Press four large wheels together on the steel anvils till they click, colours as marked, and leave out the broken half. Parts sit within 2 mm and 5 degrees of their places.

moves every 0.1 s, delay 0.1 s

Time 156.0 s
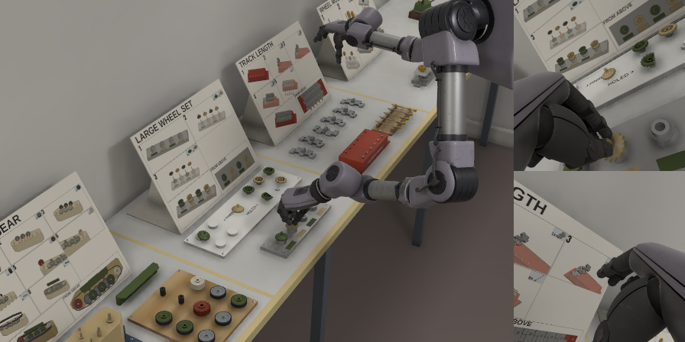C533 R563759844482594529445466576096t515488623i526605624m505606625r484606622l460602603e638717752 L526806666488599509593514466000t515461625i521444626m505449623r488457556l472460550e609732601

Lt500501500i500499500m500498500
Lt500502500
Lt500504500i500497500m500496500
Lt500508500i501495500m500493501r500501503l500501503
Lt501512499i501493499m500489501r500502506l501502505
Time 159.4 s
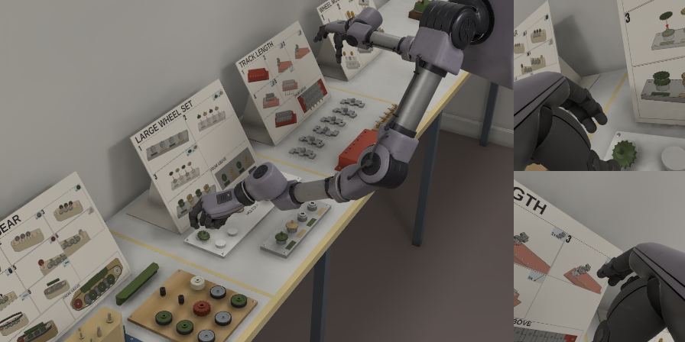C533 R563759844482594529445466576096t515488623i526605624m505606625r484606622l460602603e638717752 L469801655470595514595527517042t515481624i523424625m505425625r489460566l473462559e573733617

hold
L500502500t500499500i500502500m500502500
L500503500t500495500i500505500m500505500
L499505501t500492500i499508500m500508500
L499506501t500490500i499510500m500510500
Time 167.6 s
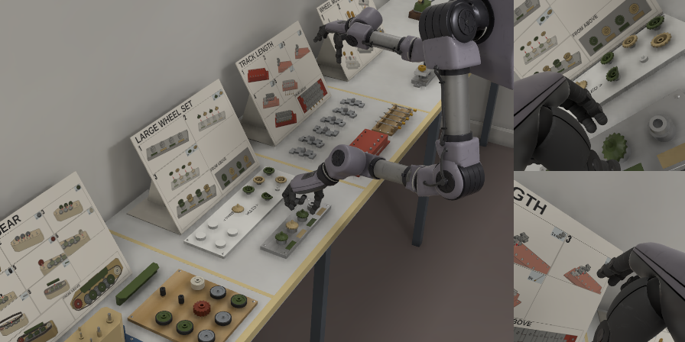C533 R563759844482594529445466576096t515488623i526605624m505606625r484606622l460602603e638717752 L534804680493600500591506459042t515481624i523425625m505425625r489460566l473462559e617738616

L464486509501502500500
L453494511500503500500
L447499513500503499500
L448499512500502499500
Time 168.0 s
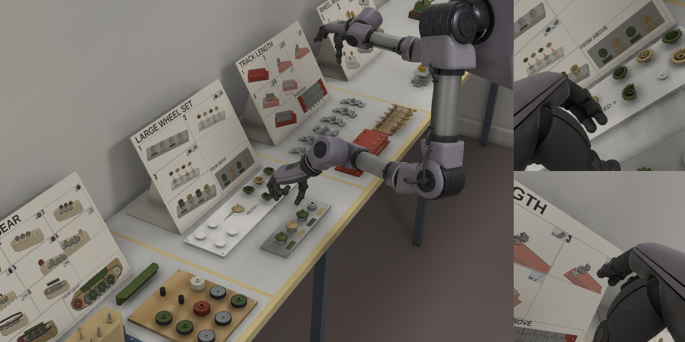C533 R563759844482594529445466576096t515488623i526605624m505606625r484606622l460602603e638717752 L523799682494600501590506456042t515481624i523425625m505425625r489460566l473462559e603739616

L452499511500502499500
L457499510500502500500
L461500510500503500500
L466502508500503500500
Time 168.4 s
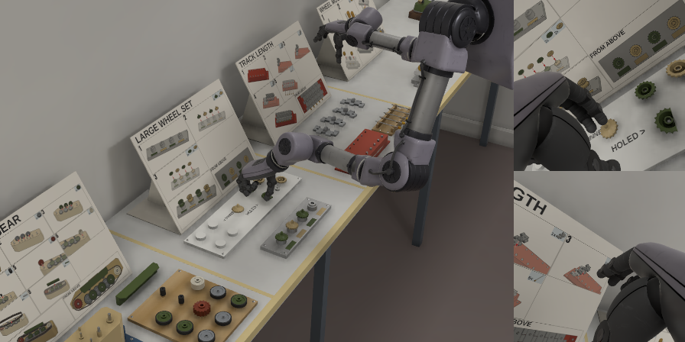C533 R563759844482594529445466576096t515488623i526605624m505606625r484606622l460602603e638717752 L502799687496600501588504453042t515481624i523425625m505425625r489460566l473462559e585739624

L475505506500502500500
L483508504501502500500
L491508502
L497507500500501500500
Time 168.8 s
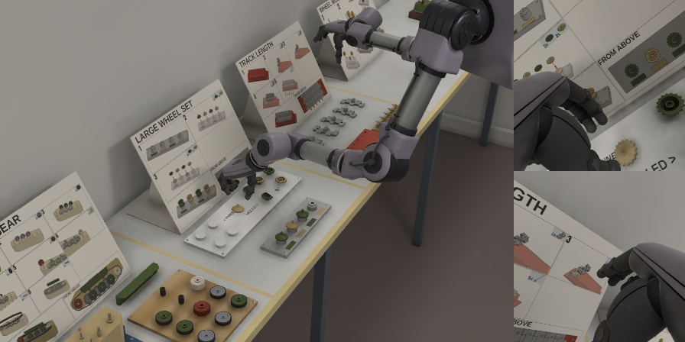C533 R563759844482594529445466576096t515488623i526605624m505606625r484606622l460602603e638717752 L489801691496600502586504449042t515481624i523425625m505425625r489460566l473462559e576738631

L500505500
hold
hold
hold
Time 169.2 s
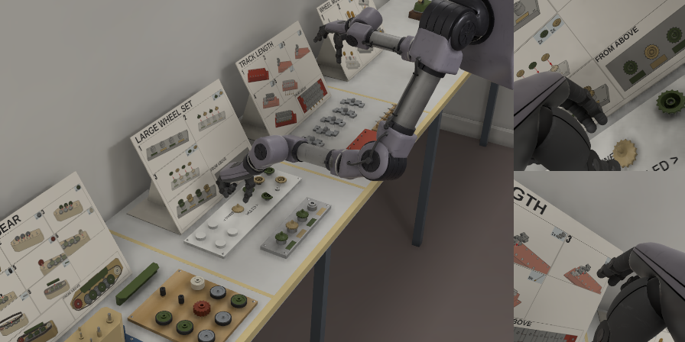C533 R563759844482594529445466576096t515488623i526605624m505606625r484606622l460602603e638717752 L488803691496600502585504448042t515481624i523425625m505425625r489460566l473462559e575738632

L500501500t500496500i500503500m500503500
L500503500t500493500i499507500m500507500
L500505500t500490500i499510500m500510500
L501507500t500493500m500507500
L501509500t500496499i500502499m500502499r500500499
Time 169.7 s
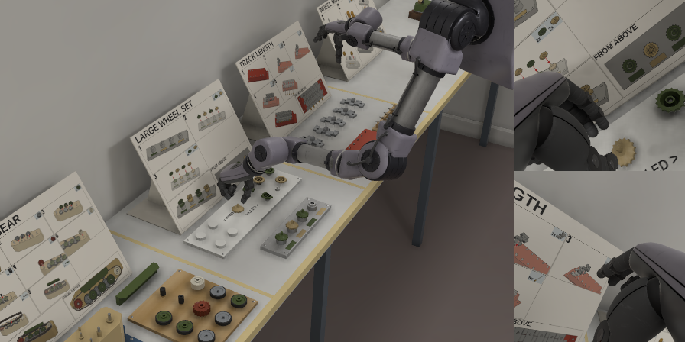C533 R563759844482594529445466576096t515488623i526605624m505606625r484606622l460602603e638717752 L488804691496600502585504448028t515475624i522431625m505432625r489460566l473462559e576738633

L500510501t500501500i500501500m500501500r500501500
L500510501t500498500i500503500m500503500r500501500
L500509500t500499500i500499500m500500501r500500501
L500508499t501494499i500503499m500503499r500499498l500500499
